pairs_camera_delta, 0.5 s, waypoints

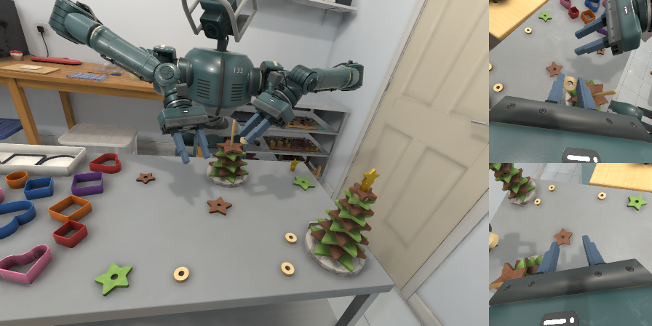R -119 -18 551, 34 94 -9, -77 22 -59, 45. L 6 -71 586, -70 71 -2, -52 -50 70, 25. Base. Camera 1205, 15 -85 -50

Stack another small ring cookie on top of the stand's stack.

R: position x=-6 y=+83 z=-94 rotation rx=-2.1 ry=+11.1 rz=+6.4 grip=-3 | L: position x=-18 y=-80 z=+24 rotation rx=-0.2 ry=+1.4 rz=+0.6 grip=-2 | base forward=+0 left=+0 turn_left=+0.0
